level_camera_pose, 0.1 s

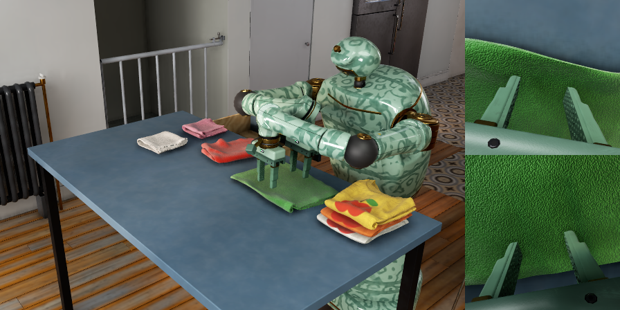R 221 710 1512, -5 100 -2, -58 -1 81, 50. L 111 707 1434, 0 100 0, -58 0 82, 51. Base. Camera 1553, 0 40 92, 100 0 0
R555678628495600498442499581050 L528677609500600500442500582051 B500500500

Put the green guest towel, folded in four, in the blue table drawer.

R555682628495600498441499581050 L528682609500600500442500581051
